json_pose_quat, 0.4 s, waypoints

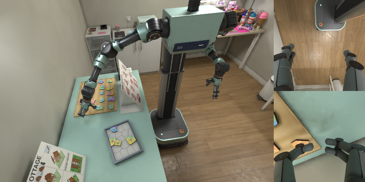R 204 -798 58, 3 -40 -92, 92 -34 18, 26, tips 0 -22 129, 12 21 130, -12 21 130. L 177 246 83, -1 -4 -100, -100 7 1, 126, tips 0 75 145, 12 -74 147, -12 -74 147. Base. Camera 943 -437 930, -72 6 -69, 14 99 -5
{"right": {"position": [0.204, -0.798, 0.058], "rotation": [0.178, 0.813, 0.545, -0.103], "gripper": 0.026, "thumb": [0.000, -0.022, 0.129], "index": [0.012, 0.021, 0.130], "middle": [-0.012, 0.021, 0.130]}, "left": {"position": [0.177, 0.246, 0.083], "rotation": [0.017, 0.683, -0.730, 0.010], "gripper": 0.126, "thumb": [0.000, 0.075, 0.145], "index": [0.012, -0.074, 0.147], "middle": [-0.012, -0.074, 0.147]}, "base": [0.000, 0.000, 0.000]}

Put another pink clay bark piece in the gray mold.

{"right": {"position": [0.196, -0.804, 0.053], "rotation": [0.177, 0.814, 0.545, -0.098], "middle": [-0.012, 0.020, 0.130]}, "left": {"position": [0.169, 0.240, 0.086], "rotation": [0.012, 0.683, -0.730, 0.010]}, "base": [-0.064, -0.042, -0.138]}
